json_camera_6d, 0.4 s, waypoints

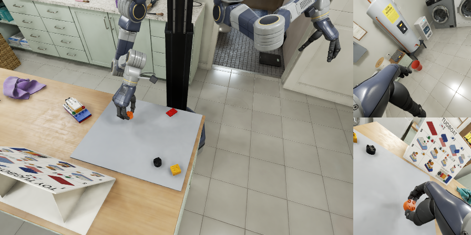R -209 -17 856, -2 65 76, -50 65 -57, 24, tips 15 28 124, 23 67 125, 7 67 125, -10 40 60, -21 40 55. L 595 -274 831, -2 65 76, -76 -50 41, 96, tips 15 12 123, 21 -106 124, 4 -106 125, -13 -107 122, -28 -104 102. Base. Camera 702, 2 -65 -76
{"right": {"position": [-0.209, -0.017, 0.856], "rotation": [0.866, 0.394, -0.308, -0.500, 0.653, -0.570], "gripper": 0.024, "thumb": [0.015, 0.028, 0.124], "index": [0.023, 0.067, 0.125], "middle": [0.007, 0.067, 0.125], "ring": [-0.010, 0.040, 0.060], "little": [-0.021, 0.040, 0.055]}, "left": {"position": [0.595, -0.274, 0.831], "rotation": [-0.648, 0.570, -0.506, -0.762, -0.501, 0.411], "gripper": 0.096, "thumb": [0.015, 0.012, 0.123], "index": [0.021, -0.106, 0.124], "middle": [0.004, -0.106, 0.125], "ring": [-0.013, -0.107, 0.122], "little": [-0.028, -0.104, 0.102]}, "base": [0.000, 0.000, 0.000]}

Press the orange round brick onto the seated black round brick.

{"right": {"position": [-0.281, -0.064, 0.835], "rotation": [0.805, 0.465, -0.369, -0.593, 0.604, -0.532], "gripper": 0.009, "thumb": [0.017, 0.050, 0.117], "index": [0.022, 0.054, 0.121], "middle": [0.006, 0.055, 0.120], "ring": [-0.010, 0.040, 0.058], "little": [-0.021, 0.041, 0.052]}, "left": {"position": [0.595, -0.274, 0.831], "rotation": [-0.648, 0.570, -0.506, -0.762, -0.501, 0.411], "gripper": 0.096, "thumb": [0.015, 0.012, 0.123], "index": [0.021, -0.106, 0.124], "middle": [0.004, -0.106, 0.125], "ring": [-0.013, -0.107, 0.122], "little": [-0.028, -0.104, 0.102]}, "base": [0.000, 0.000, 0.000]}
